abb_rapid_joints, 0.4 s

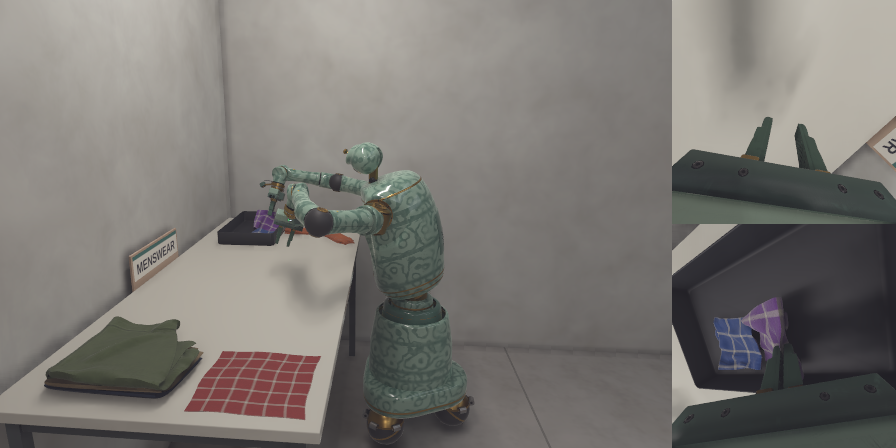R joints 113 45 -80 60 -109 100 -16, 713 -329 864, 21 34 -92, 5 -94 -34, 2. L joints 128 63 -90 132 120 -99 22, 502 223 889, 34 -13 -93, 93 23 30, 33. Torso joints 121. Base. Camera 18 2002 1436, 15 -96 -25, -99 -15 0
T_ROB_R: MoveAbsJ [112.6,45.3,-80.2,60.0,-108.9,99.8,-16.4], vmax, fine, tool0;
T_ROB_R: g_MoveTo 2.4;
T_ROB_L: MoveAbsJ [128.2,63.3,-90.1,132.2,120.4,-98.6,22.0], vmax, fine, tool0;
T_ROB_L: g_MoveTo 32.7;
Set_torso [120.6];
Set_base [0.0,0.0,0.0];

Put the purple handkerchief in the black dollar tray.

T_ROB_R: MoveAbsJ [109.7,46.2,-79.4,55.0,-106.1,98.8,-22.5], vmax, fine, tool0;
T_ROB_R: g_MoveTo 0.6;
